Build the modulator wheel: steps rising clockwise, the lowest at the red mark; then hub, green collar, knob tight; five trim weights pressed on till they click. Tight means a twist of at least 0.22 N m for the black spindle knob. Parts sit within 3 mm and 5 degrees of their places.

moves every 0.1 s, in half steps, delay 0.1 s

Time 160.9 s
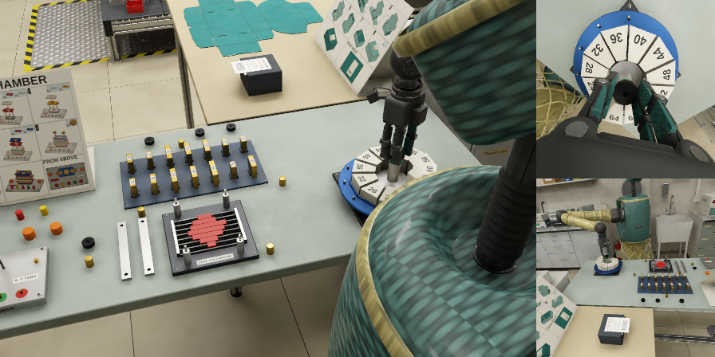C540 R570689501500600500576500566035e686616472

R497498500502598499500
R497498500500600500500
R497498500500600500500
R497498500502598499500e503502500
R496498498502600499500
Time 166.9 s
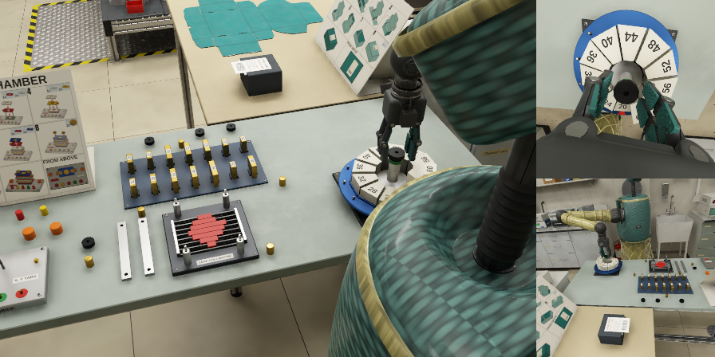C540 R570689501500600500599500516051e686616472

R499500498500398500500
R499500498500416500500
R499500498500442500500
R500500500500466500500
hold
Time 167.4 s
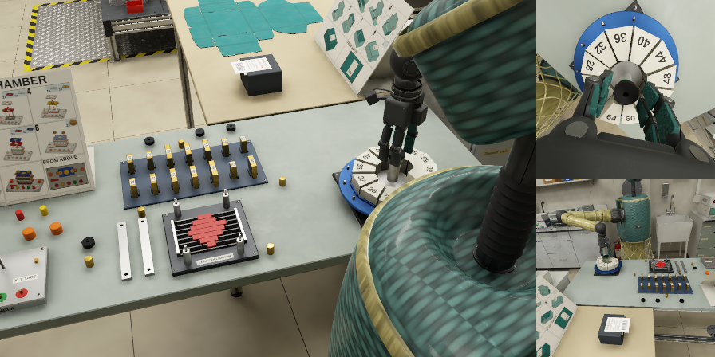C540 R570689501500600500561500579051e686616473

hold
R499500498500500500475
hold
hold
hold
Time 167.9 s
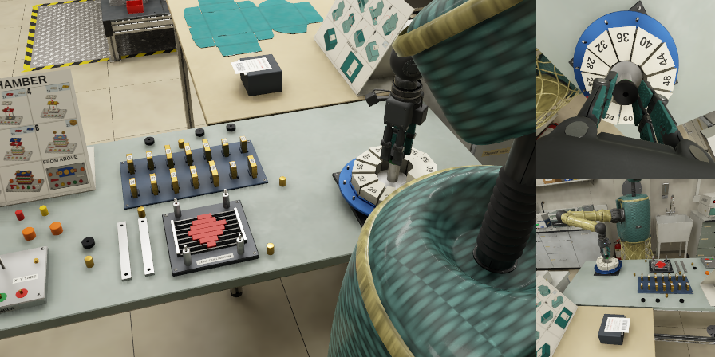C540 R570689501500600500559500581036e686616473

hold
hold
R497498500500544500500
R497498500500586500500e498504501
R499498498500600500500
R499498498502602499500
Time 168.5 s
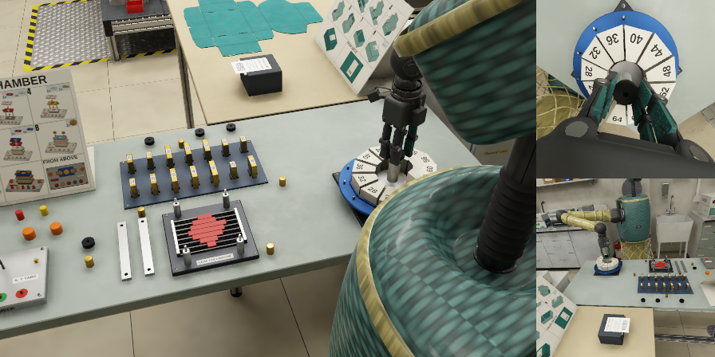C540 R570689501500600500581500559035e686616473

R499498498502600499500
R497498500500598500500
R497498500500600500500
R496498498500602500500
R496498498500600500500
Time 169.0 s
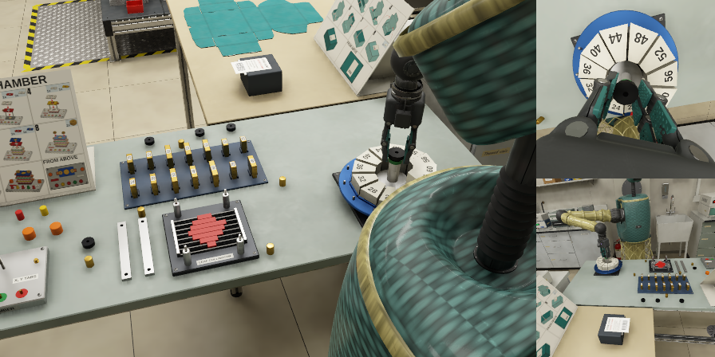C540 R570690501500600500591500458035e686615472

R496498498500600500500e500500500
R496498498500600500500
R496498498502600499500
R496498498502600499500
R496498498500602500500
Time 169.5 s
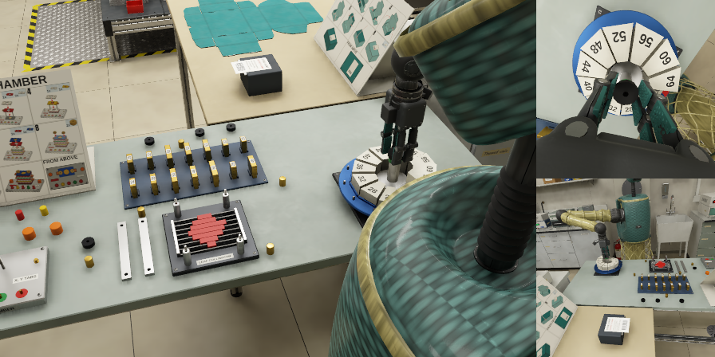C540 R570690501500600500527500404035e686614472

R496498498500602500500e498502501
R496498498500600500500
R494496500500598500500
R496496501500600500500
R496496501500600500500
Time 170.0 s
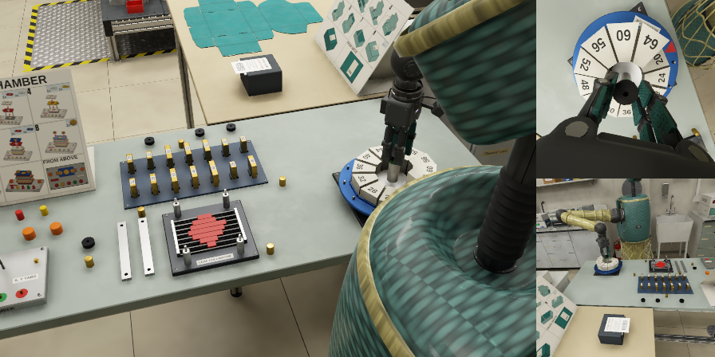C540 R570690501500600500436500423035e685614472

R496496501502602499500
R496496501502602499500e498498501
R496496501502602499500
R496496501502604499500
R496496501502596499500
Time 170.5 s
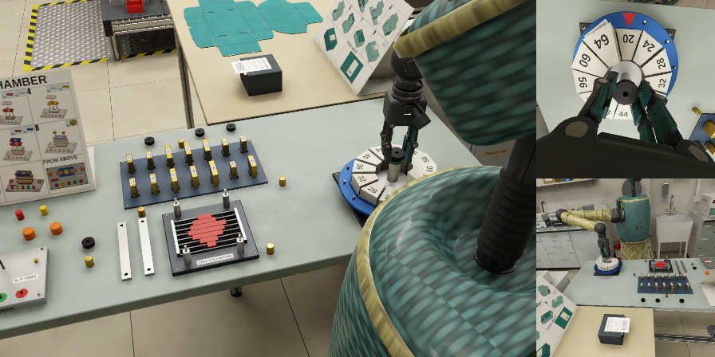C540 R570690501500600499400500506035e686613472

R496496501502562499500
hold
hold
hold
R497496500500504500516
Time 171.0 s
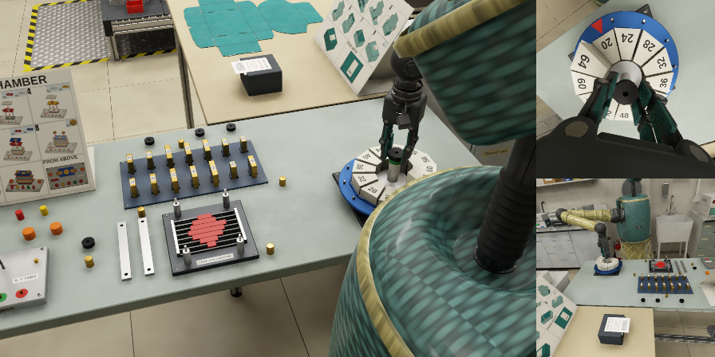C540 R570690501500600500413500549035e685612472

hold
hold
hold
R499494498
R497486500
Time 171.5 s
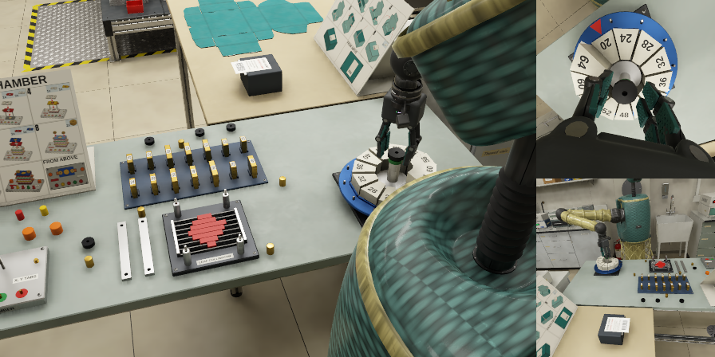C540 R570689501500600500414500551051e685612472

R496474501502498499500
R494466502502494499500
R478470508500482500480
R456484516500466500500
R431496527500446500500e430466544
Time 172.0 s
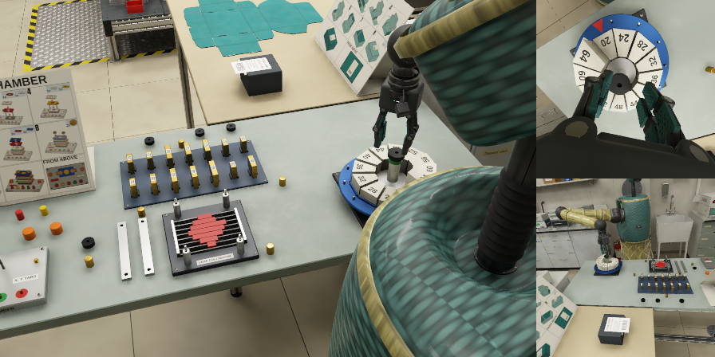C540 R566682503500600500409500541047e683609473

R409500538500428500500e408464555
R397500543500418500500e396464557
R396500544498414501500
R393500544500414503500
R394500546501414502500
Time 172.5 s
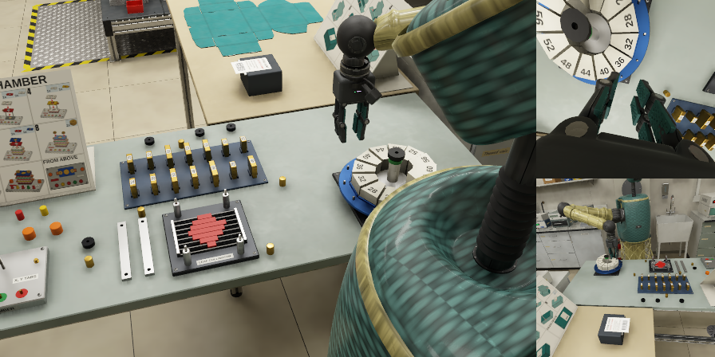C540 R538682515501600499407500463031e652598489

R394500546501414502500
R393498544500412503500e399508536
R393500544500412503500e400516533
R394500546501414502500e398516529
R394500546501414502500
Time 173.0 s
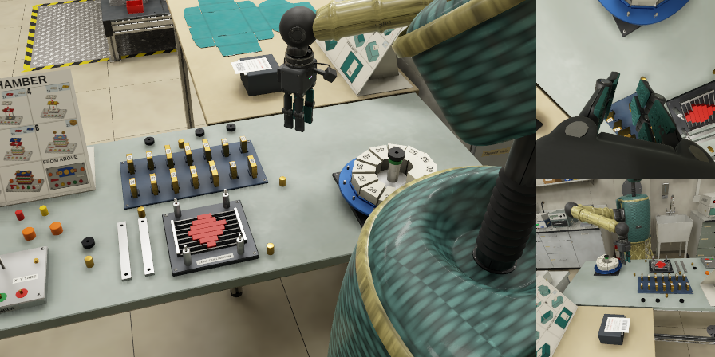C540 R511682526501600499457499410031e628598498

R394500546501414502500
R396500544503414503500
R394500546503412503500
R394504546501414502500
R393512544501414502500
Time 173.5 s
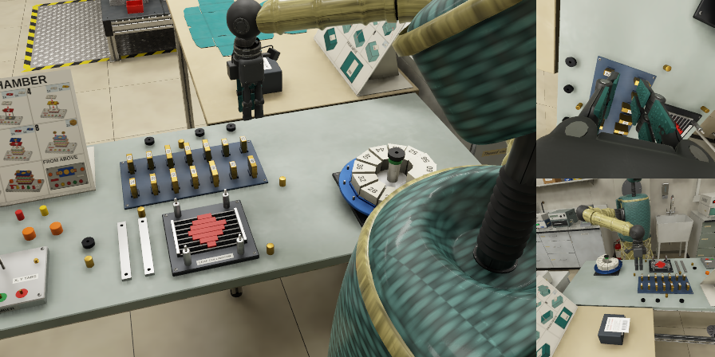C540 R479682539501600499545499411031e592606503

R396526544501414502500
R399544545501416502500
R402562545501420502500
R405572542503422503500
R412572539504426502500
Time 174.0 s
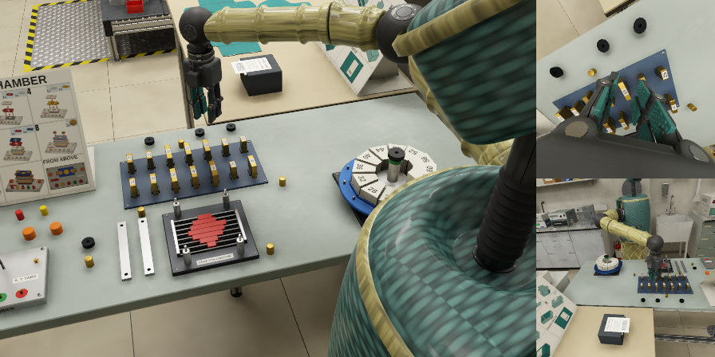C540 R451696551500600498595499469031e558623499

R416566538504432502500
R431554530504444502500
R456538519503464500500
R479518513503480500500
R492506507
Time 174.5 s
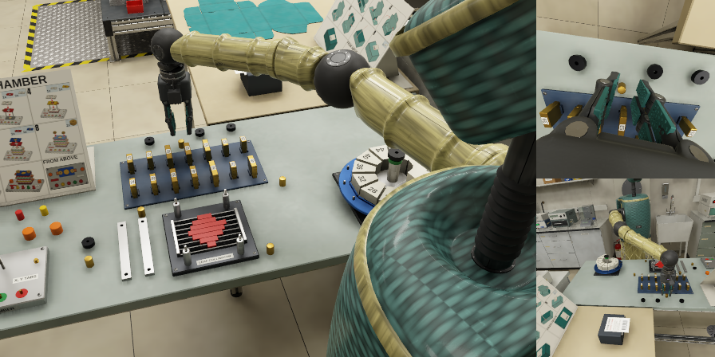C540 R436709557500600499599500513031e533638488

R498500504503498500500
hold
hold
hold
hold
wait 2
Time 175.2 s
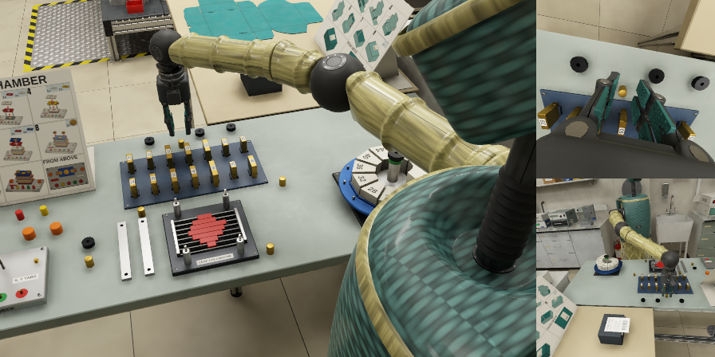C540 R435709558500600500599500513031e532638488

R501500502
hold
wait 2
R499512496
R500528494
R500538497
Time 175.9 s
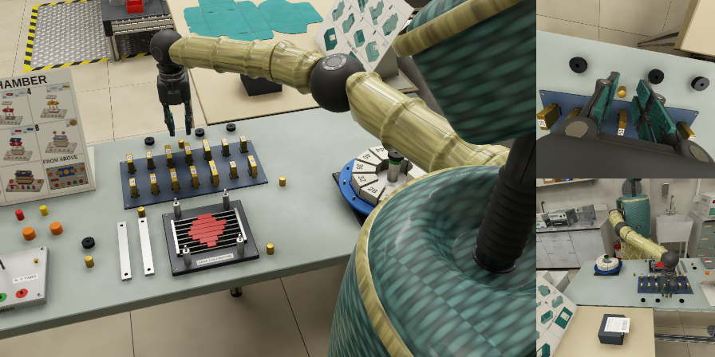C540 R435710558500600500599500513031e532639488

R499536498
R500526497
R502510499
R500502500
R499500498501500502477
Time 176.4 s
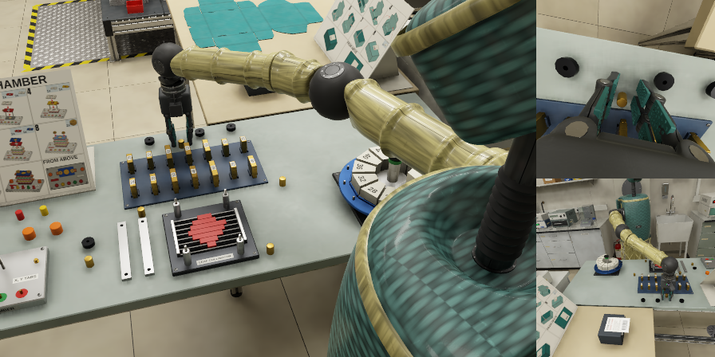C540 R436717557500600500599500513031e532643487

hold
R501498502500500500500
hold
hold
hold
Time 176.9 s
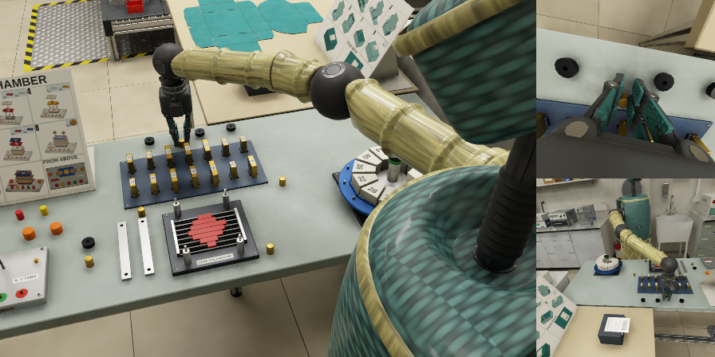C540 R435718557500600500599500513016e532643488

hold
R500488500
R502474499
R507450496500498500500
R519432492500494500500
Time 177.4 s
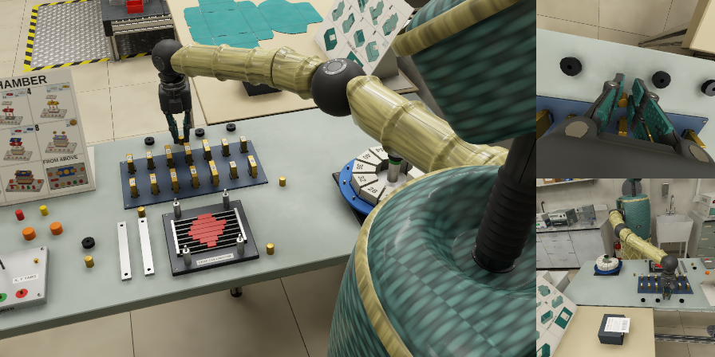C540 R436714557500600500599500514016e533641488

R543424482498490501500
R567424474497484500500
R592436466497478500500
R608456460497474500500
R614476458497472500500
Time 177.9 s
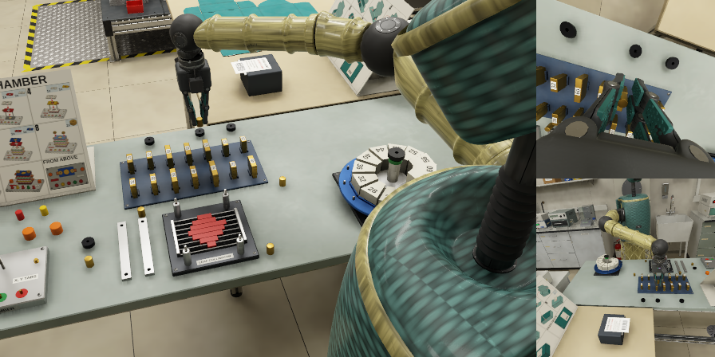C540 R453695551500600502596500528016e558625499

R615492456496472498500
R615500456496472498500
R614500458496472498500
R615500456496472498500
R614500455497472497500
